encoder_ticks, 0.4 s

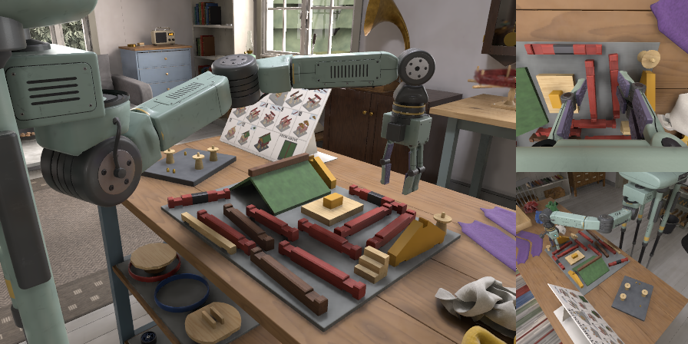R joints -21 104 90 71 76 95 -51, 818 -163 910, -1 0 -100, 2 -100 0, 50. Torso joints 617. Base. Camera 65 -613 1253, 58 73 -37, 78 -62 0
1812,3230,3077,2854,2918,3124,1462,50,617,0,0,2048

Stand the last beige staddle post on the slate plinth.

1983,3208,3109,2658,2940,3124,1491,50,617,0,0,2048
